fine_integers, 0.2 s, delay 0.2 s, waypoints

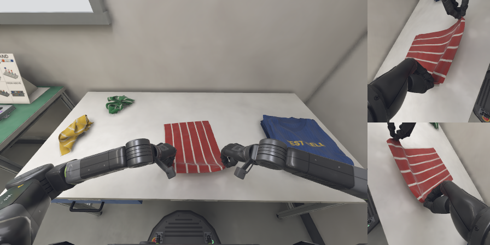R 325 -189 881, -8 -6 -100, 82 56 -10, 0, tips 18 45 124, 19 56 126, 5 51 126, -12 47 122, -28 49 109. L 327 65 881, -8 6 -100, -81 58 10, 0, tips 14 -37 125, 21 -50 126, 4 -48 126, -13 -47 122, -28 -49 109. Base. Head 0 47. Camera 77 -1 1426, 67 0 -74, 0 -100 0
32505,-18916,88139,-14385,-27393,1347,0,1753,4479,12431,1903,5618,12552,495,5072,12570,-1243,4693,12191,-2794,4937,10918,32732,6540,88128,14214,-27517,-1344,0,1354,-3720,12539,2093,-4995,12551,415,-4818,12617,-1284,-4705,12202,-2786,-4897,10907,0,0,0,-2,8210

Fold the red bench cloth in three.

29002,-18895,85886,-14292,-27155,2044,0,1978,7924,10465,1970,3583,11634,502,3991,11977,-1242,4716,12189,-2782,4964,10917,29252,6493,85787,14109,-27287,-2048,0,1558,-4980,12168,2017,-4281,12279,421,-4462,12415,-1282,-4743,12198,-2765,-4974,10906,24,-45,-5,-5,8209
